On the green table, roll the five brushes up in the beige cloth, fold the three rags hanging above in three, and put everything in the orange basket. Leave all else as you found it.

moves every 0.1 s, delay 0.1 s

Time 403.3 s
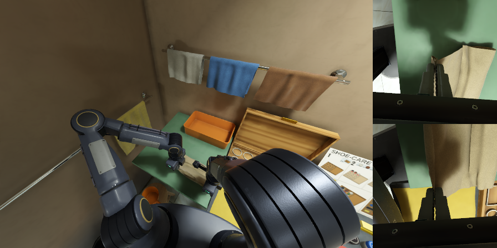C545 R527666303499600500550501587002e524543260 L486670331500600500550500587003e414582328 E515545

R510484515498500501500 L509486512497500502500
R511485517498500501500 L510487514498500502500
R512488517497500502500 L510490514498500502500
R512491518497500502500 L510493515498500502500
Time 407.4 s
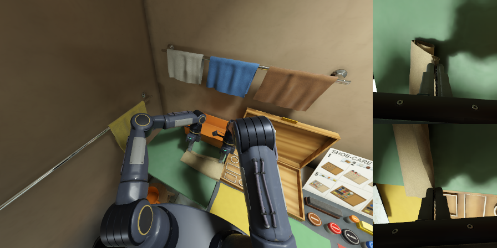C545 R549674341479591465545541579002e543568305 L504675362479591464545541579003e449603347 E515545

R503512504 L502509502
R502511503 L501508501e502511502
R501510500501500499500 L500508499e500508501
R500509499 L500508499501500499500e500506501
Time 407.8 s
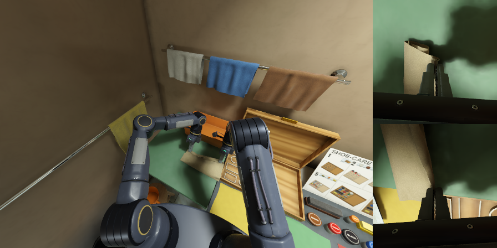C545 R550679343479591465545541579002e543573308 L504679363479591464545541579003e450606347 E515545

R500508499502500499500 L500506499
R501508499 L500506498
R501507500502500499500 L499506498501500500500
R500504500 L499505498
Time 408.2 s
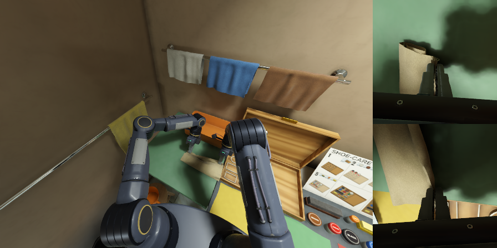C545 R550683343480592467546539580002e542574309 L504682363480592465546540579003e449607347 E515545

R500501499
R500500499
hold
hold
R501500500502500499512 L501500500502500499511
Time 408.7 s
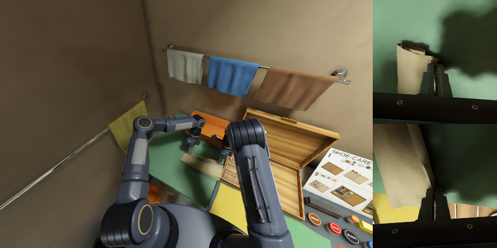C545 R550684343481593468546537581002e542574309 L504684362480592466546540580003e449608347 E515545

R501500500503500498500 L501500500503500498500
R501499500503500498500 L501500500503500498500
R501500500503500498500 L500500501503500498500
R501500500503500498500 L501499500
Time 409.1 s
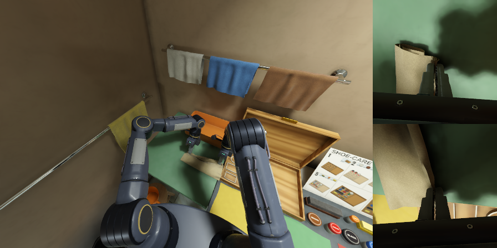C545 R550684344483594471547534582007e541573308 L504684363482593469546536581003e448607347 E515545

R501499501504500498500 L501499500502500499500
R502499502505500497500 L503499502504500498500
R503499505507500496500 L503499505506500497500
R504499507508500496500 L504499508506500496500
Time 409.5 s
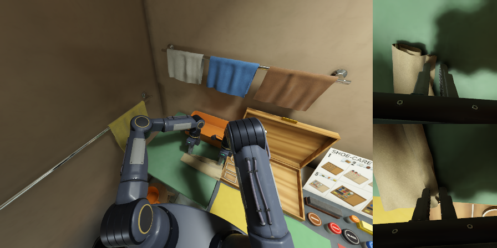C545 R551684345486596476548528583014e540572307 L505684364484595472547532582014e446606347 E515545

R505499508508500496500 L505499509506500496500
R506500507508500496500 L505499508506500496500
R505498505507500496503 L504498506507500497503
R502493502505500497500 L502493503506500497500
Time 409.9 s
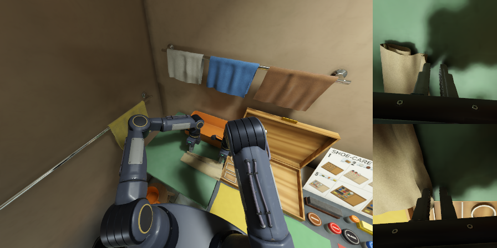C545 R553684348492599487549515586014e538569305 L507684367490598481549522585014e445605346 E515545

R501487499503500498506e492492492 L500488501505500497506e491494498
R500484497503500498500 L498484500504500498500e491492497
R499483494 L497483499504500498509e490490496
R498486491502500499500 L495485497504500498500
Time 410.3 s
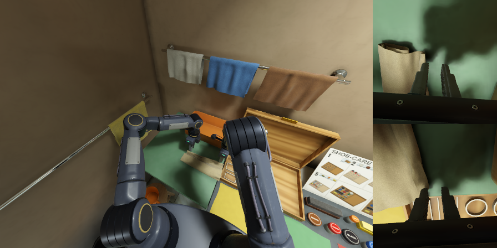C545 R553680348495600493549508587020e535565301 L507680369493599488549513586020e441601345 E515545

R496490486503500499505 L493490494504500498500
R491493478503500498500 L490493488504500497500
R487494471503500498503 L486494482504500497505
R484495464502500498500 L482495478504500498500
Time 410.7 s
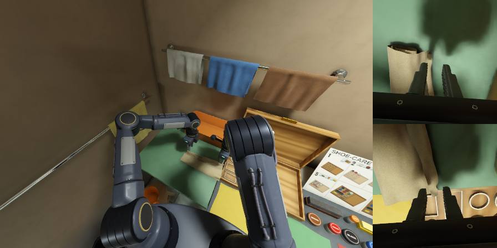C545 R551676343497600497550504587025e533559295 L504676366497600494550506587023e435596343 E515545

R484497463502500499500 L482497477504500498500
R490499475 L489498484
R496499490 L496499493
R500500499500500500500 Le499504501
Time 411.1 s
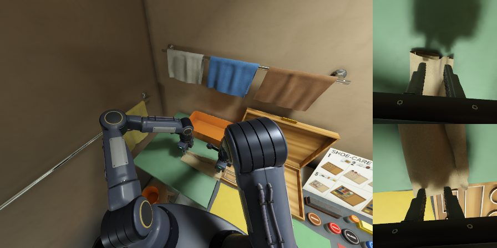C545 R545674330499600500550500587028e531553286 L498674359500600500550500587028e426591338 E515545

hold
hold
R502505500 L502505500
R503512502e498509512 L503511502
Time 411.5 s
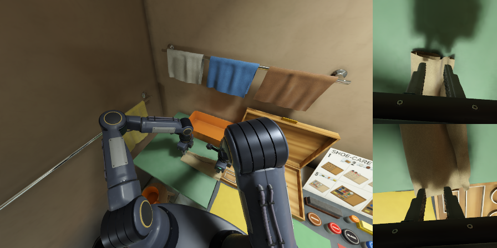C545 R545674330499600500550500587028e530553286 L497674358500600499550501587028e426592338 E515545

R503514503 L503514502
R502511502 L501512501
R501509500 L501509500
R500508499 L500507499
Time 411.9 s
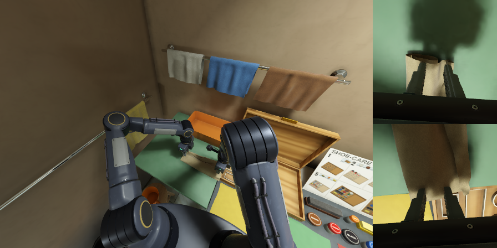C545 R546680331499600500550500587028e530556290 L498680359500600499550501587028e427595340 E515545

R500506499 L500506499
R500505499 L500506499
R500505499 L501505499
R501505499 L501504499
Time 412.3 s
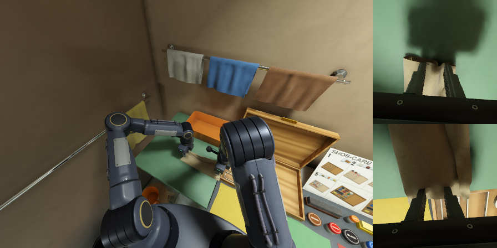C545 R546683331499600500550500587028e531558292 L498683360500600499550501587028e428596340 E515545

R501504499 L500504499
R501504499 L500504499500500500497
R500504499 L500504499500500500496
R500505499 L500504499500500500509
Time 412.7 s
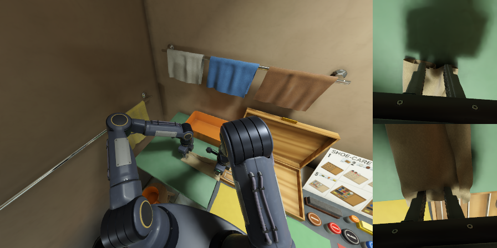C545 R546685331499600500550500587028e531559294 L498685360500600499550501587028e428597341 E515545

R500504499 L500503499e499506501
R500504499 L500503499
hold
hold
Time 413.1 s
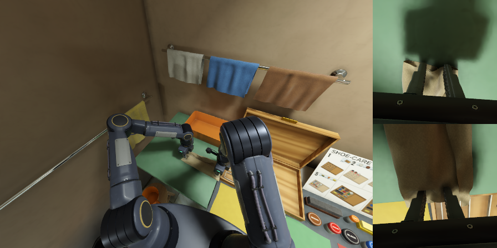C545 R546686332499600500550500587028e531560295 L498686360500600499550501587026e428599341 E515545

hold
hold
R501503498501500499490 L500502499501500500490
R500503498501500499490 L499502498501500500490
R500503498500500500490 L499502498500500500490
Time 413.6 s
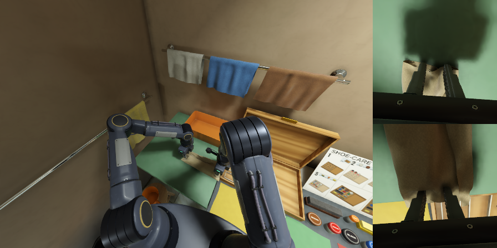C545 R546686332499600500550500587028e531560295 L498686360500600499550500587027e428599341 E515545

R500503498500500500500 L499502498
R500503498 L500502499501500501491
R500503499501500499491 L500502499501500501491
R501503499501500499491 L500502499501500500492
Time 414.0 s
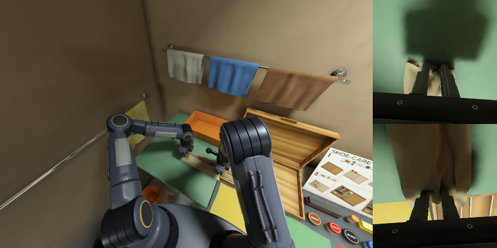C545 R546686331499600500550501587018e531560295 L498686359500600499550501587015e428599342 E515545

R501503499501500500491 L499502500500500500495
hold
R501503499500500500495
R501503499500500499495 L500502499
